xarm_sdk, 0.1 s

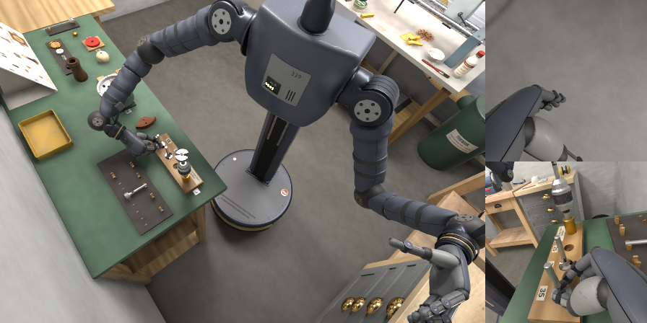R 344 -332 37, -68 35 -64, 46 89 0, 0, tips 20 36 125, 19 55 125, 7 45 63, -10 43 56, -22 42 51. L 438 422 512, 53 -84 4, -82 -53 -23, 96, tips 15 12 123, 21 -106 124, 4 -106 125, -13 -107 122, -28 -104 102. Base. Camera 657 160 962, -44 -18 -88, -56 82 12
right.set_servo_cartesian([344.0, -332.5, 37.4, 179.9, -50.1, 152.9])
right.set_gripper_position(0)
right.move_thumb(20.1, 36.1, 124.8)
right.move_index(18.7, 55.4, 125.0)
right.move_middle(6.7, 44.7, 62.9)
right.move_ring(-10.4, 42.9, 56.0)
right.move_little(-22.0, 41.5, 50.7)
left.set_servo_cartesian([438.2, 422.4, 511.7, -79.3, -76.2, -158.1])
left.set_gripper_position(850)
left.move_thumb(15.0, 12.0, 123.1)
left.move_index(21.1, -105.6, 124.2)
left.move_middle(4.0, -106.2, 125.3)
left.move_ring(-12.6, -106.9, 121.5)
left.move_little(-28.1, -104.4, 102.2)
base.move(0.0, 0.0, 0.0)

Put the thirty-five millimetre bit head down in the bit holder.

right.set_servo_cartesian([341.3, -335.4, 23.3, 181.6, -49.6, 151.6])
right.move_thumb(15.7, 47.0, 121.4)
right.move_index(17.5, 47.0, 122.2)
right.move_middle(6.6, 44.9, 63.5)
right.move_ring(-10.7, 42.4, 55.6)
right.move_little(-21.6, 41.5, 50.7)
left.set_servo_cartesian([442.8, 417.9, 512.0, -80.4, -76.3, -157.0])
